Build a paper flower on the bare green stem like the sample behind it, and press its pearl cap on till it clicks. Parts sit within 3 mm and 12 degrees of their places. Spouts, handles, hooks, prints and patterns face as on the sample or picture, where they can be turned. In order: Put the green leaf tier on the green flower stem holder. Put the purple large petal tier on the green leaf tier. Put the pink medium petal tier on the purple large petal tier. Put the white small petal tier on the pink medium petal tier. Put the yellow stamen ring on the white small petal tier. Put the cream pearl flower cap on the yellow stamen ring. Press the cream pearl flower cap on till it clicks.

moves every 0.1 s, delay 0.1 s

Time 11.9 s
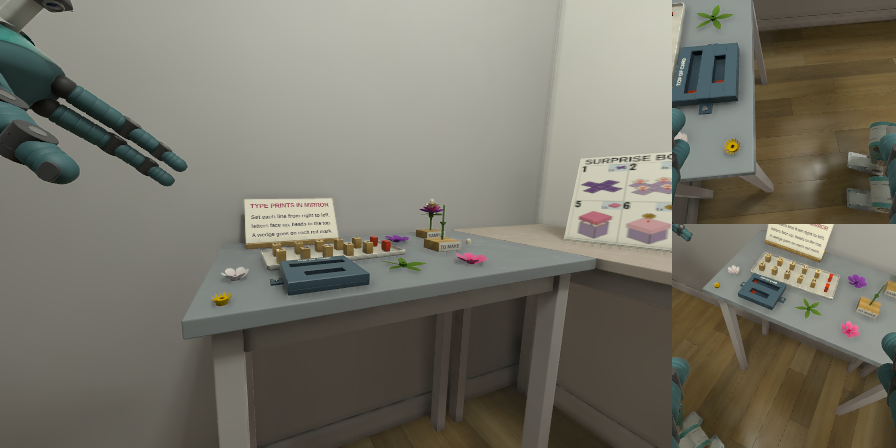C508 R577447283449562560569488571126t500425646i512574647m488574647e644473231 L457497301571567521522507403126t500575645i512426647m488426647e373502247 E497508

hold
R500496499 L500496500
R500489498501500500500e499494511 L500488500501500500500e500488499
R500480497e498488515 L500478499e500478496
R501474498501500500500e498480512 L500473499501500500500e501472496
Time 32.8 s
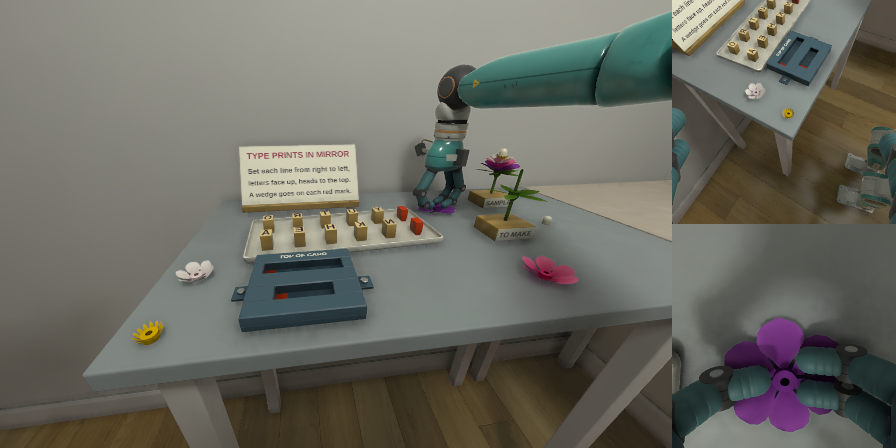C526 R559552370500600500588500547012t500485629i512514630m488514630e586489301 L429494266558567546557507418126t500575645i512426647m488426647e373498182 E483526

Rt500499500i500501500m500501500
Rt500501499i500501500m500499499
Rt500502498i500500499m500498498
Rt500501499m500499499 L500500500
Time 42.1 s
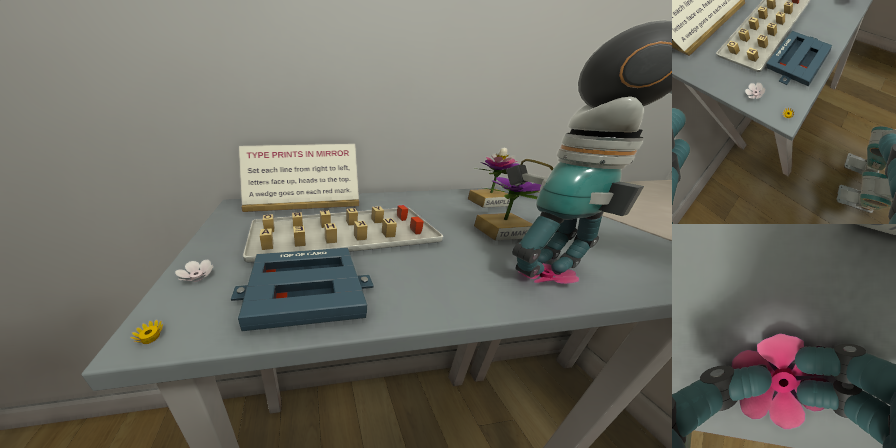C526 R574552313500600500592500540013t500484630i512514631m488514631e632478269 L429494266558567546557507418126t500575645i512426647m488426647e373497182 E483526

Rt500501499i500499499m500499499
Rt500503498i500497498m500498498
Rt500505497m500498498
Ri500497498
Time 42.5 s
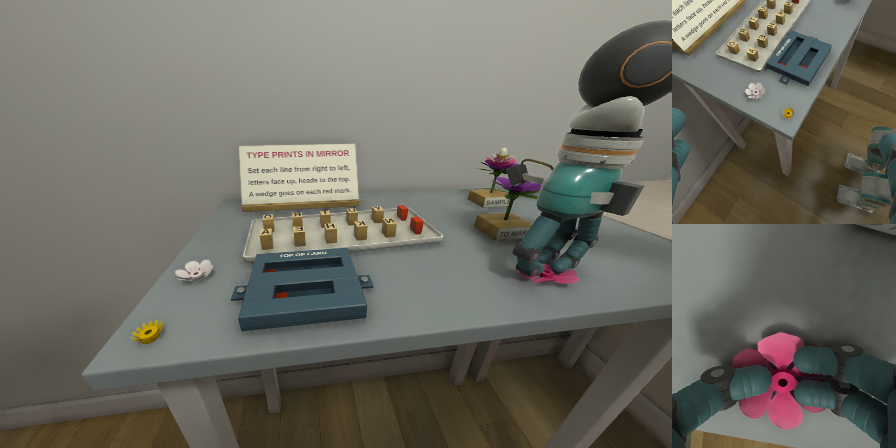C526 R574552313500600500592500540013t500484630i512514631m488514631e632478269 L429494266558567546557507418126t500575645i512426647m488426647e373497182 E483526

hold
Ri500496498
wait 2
R500494500
R500487500
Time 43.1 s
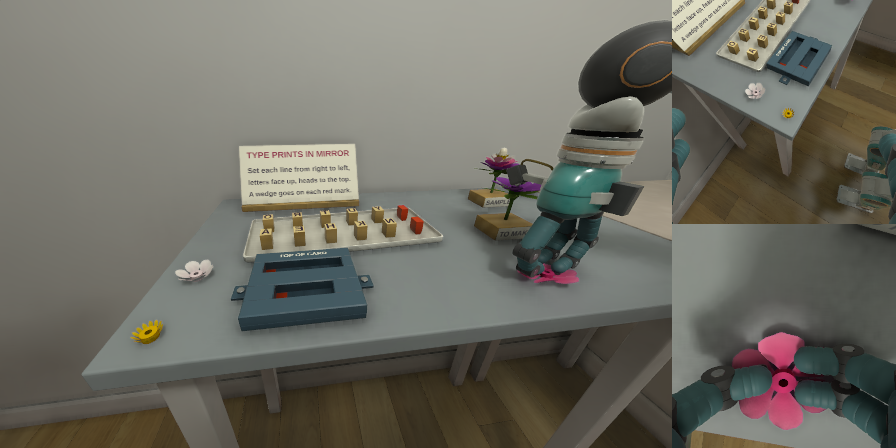C526 R574552313500600500592500540013t500484630i512514631m488514631e632477269 L429494266558567546557507418126t500575645i512426647m488426647e373497182 E483526

R500476501500498500500
R501466503500496500500
R503456509500493500500
R506451515500491500500
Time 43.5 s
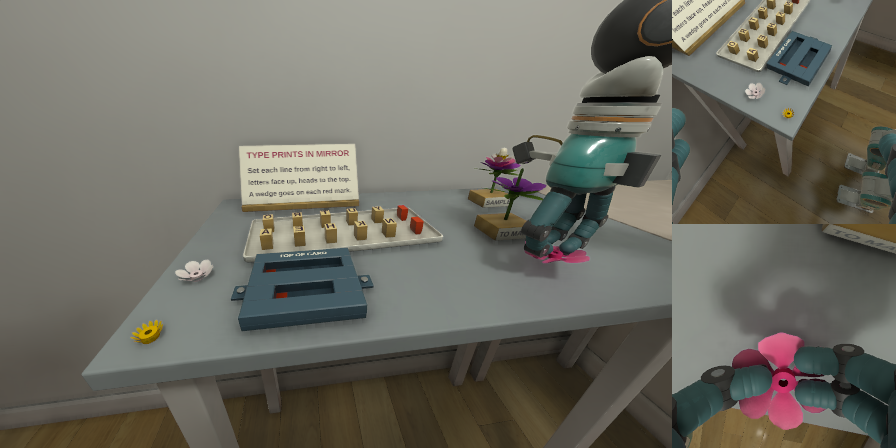C526 R574540314500600500590500544013t500484630i512514631m488514631e633469268 L429494266558567546557507418126t500575645i512426647m488426647e373497182 E483526

R509453525500489500500
R512459533499489500500
R514472540500491500500
R515485541500493500500
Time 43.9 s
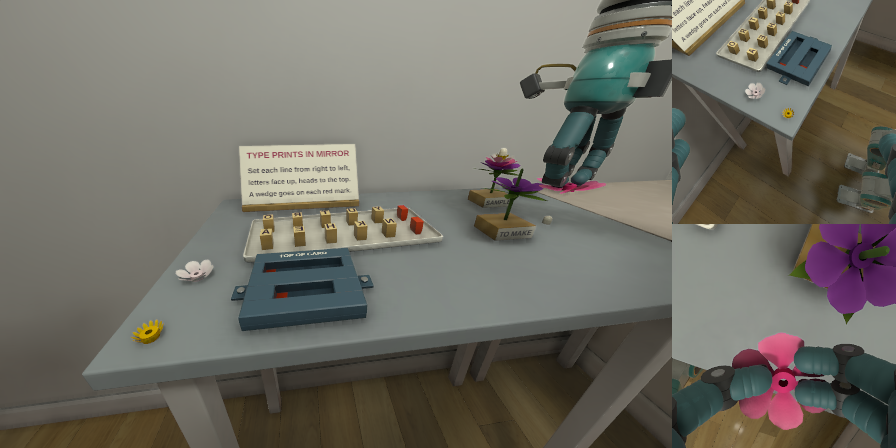C526 R578521326500600500582500557013t500484630i512514631m488514631e630467272 L429494266558567546557507418126t500575645i512426647m488426647e373497182 E483526

R513495533500495500500
R508500523
R504502511
hold
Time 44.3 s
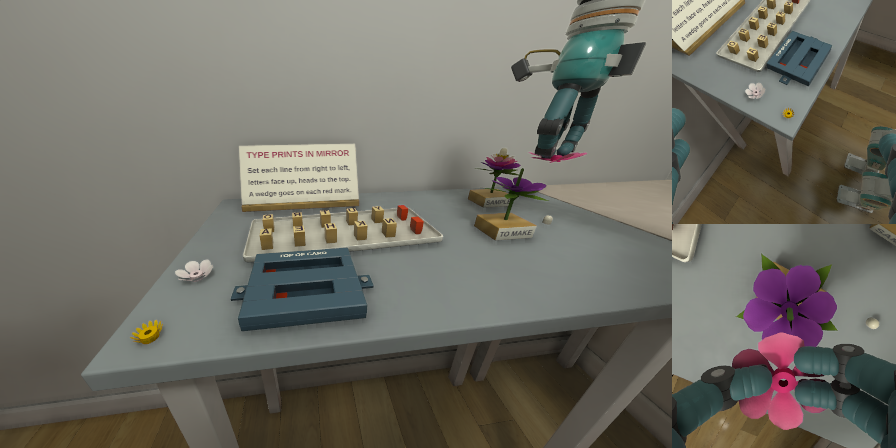C526 R583519338499600499579501562013t500484630i512514631m488514631e626470277 L429494266558567546557507418126t500575645i512426647m488426647e373497182 E483526

R501500500501500499500
hold
R499500501
R494500507
